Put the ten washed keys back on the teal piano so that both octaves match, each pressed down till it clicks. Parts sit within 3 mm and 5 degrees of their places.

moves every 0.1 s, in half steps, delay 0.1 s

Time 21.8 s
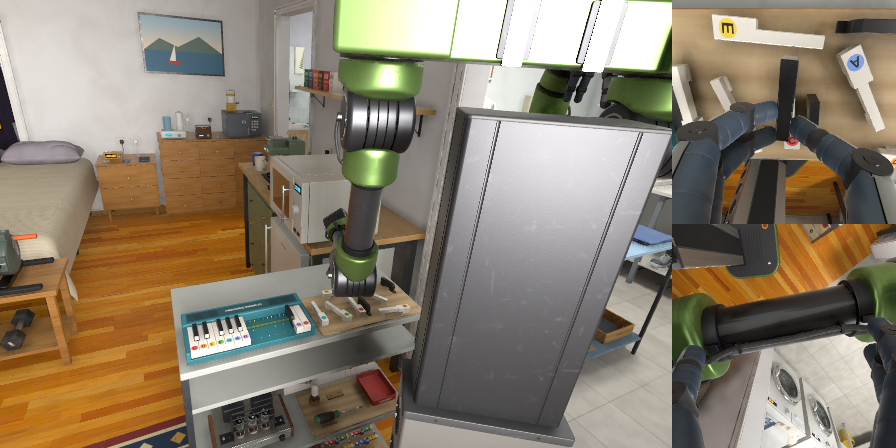C522 R631509457500600500516500599126t500425646i512574647m488574647e636534502 L520673535497600499595503532008t500512644i512488645m488488646e517615444

L371500415496500504500
L371500415496496504500
L371500415496494506500
L371500413498492506500
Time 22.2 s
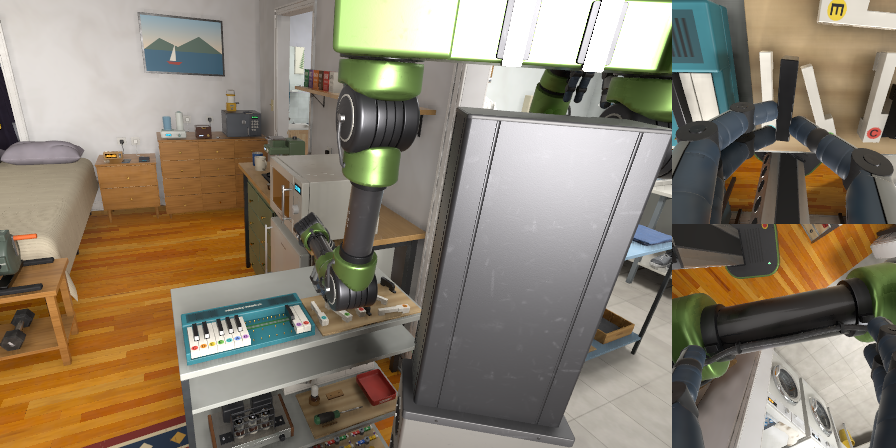C522 R631509457500600500516500599126t500425646i512574647m488574647e636534502 L498673521496600498594505533008t500512644i512488645m488488646e516616436

L371500415498492506500
L375500417498490504500
L383500423496490504500
L403502435496492504500
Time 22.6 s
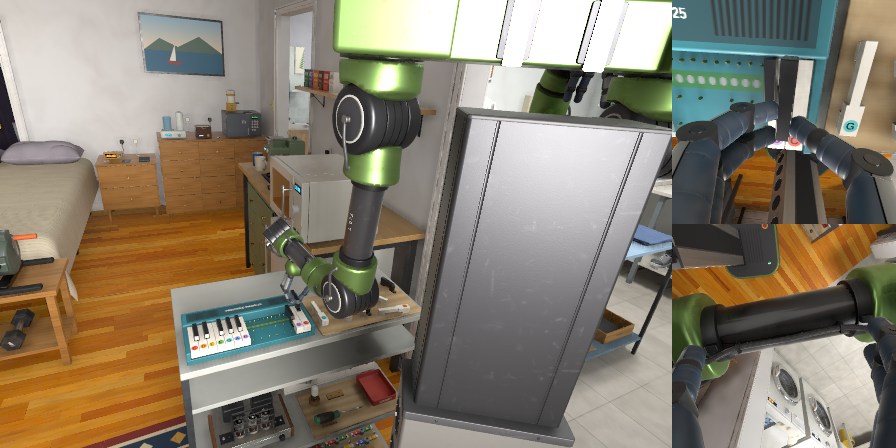C522 R631509457500600500516500599126t500425646i512574647m488574647e636534502 L476673507494600497592506538008t500512644i512488645m488488646e515616433

L424504451498494504500
L452510470
L474514482
L490514492498498502500
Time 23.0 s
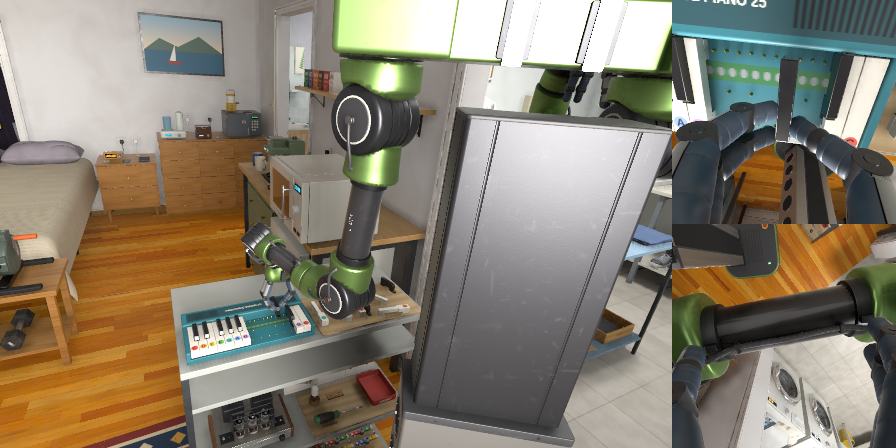C522 R631509458500600500516500599126t500425646i512574647m488574647e636534502 L466675501493600496591508541008t500512644i512488645m488488646e513616433

L498510496t500492497m500509496
hold
hold
hold
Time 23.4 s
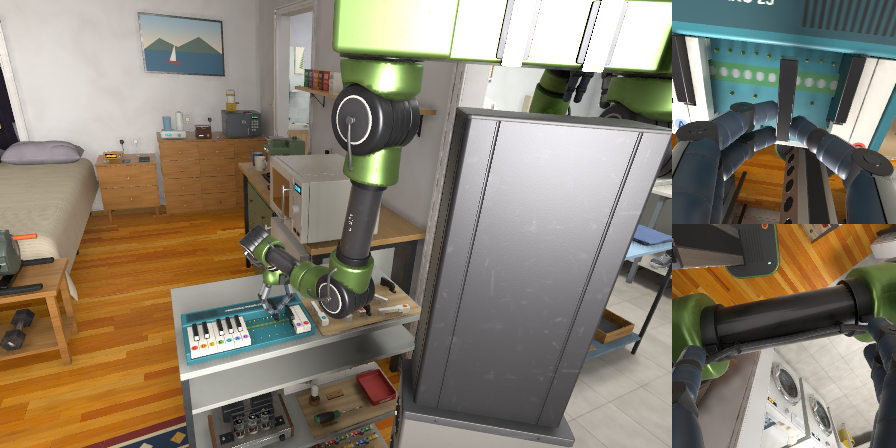C522 R631509458500600500516500599126t500425646i512574647m488574647e636534502 L465677501493600495591509541008t500512644i512488645m488488645e513616433

L500500502504502500500
L500502504506504500500
L500508504
L502514502
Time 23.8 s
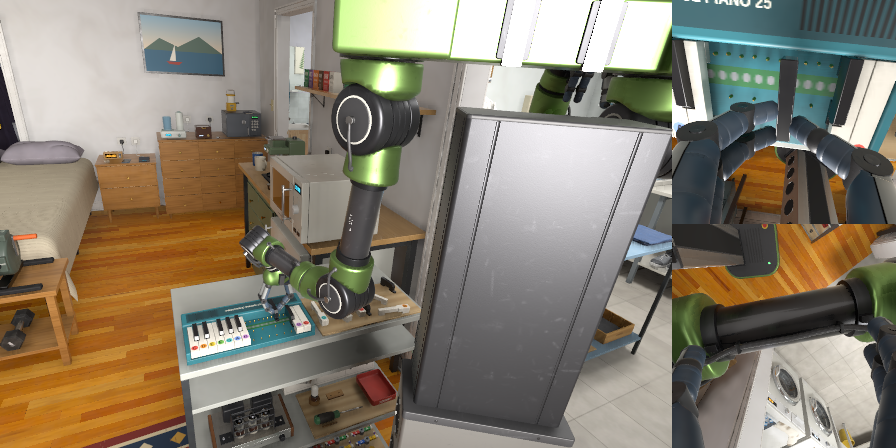C522 R631509457500600500516500599126t500425646i512574647m488574647e636534502 L465677501493600498591508540008t500512644i512488645m488488645e513616433

L502524500
L502534500
L500534498
L500530498
